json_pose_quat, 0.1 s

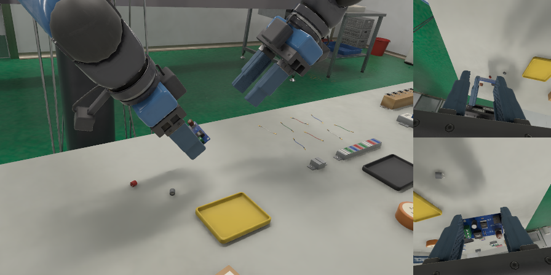R 550 -32 72, 0 64 -77, -99 9 7, 54. L 547 87 136, -20 -54 -81, 98 -15 -15, 36. Camera 937 -281 328, -70 53 -48, 55 83 11
{"right": {"position": [0.550, -0.032, 0.072], "rotation": [0.225, -0.627, 0.702, 0.253], "gripper": 0.054}, "left": {"position": [0.547, 0.087, 0.136], "rotation": [0.141, 0.709, 0.636, -0.271], "gripper": 0.036}}

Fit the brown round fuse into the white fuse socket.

{"right": {"position": [0.547, -0.026, 0.066], "rotation": [0.180, -0.594, 0.751, 0.227], "gripper": 0.044}, "left": {"position": [0.548, 0.102, 0.137], "rotation": [0.130, 0.716, 0.637, -0.253]}}
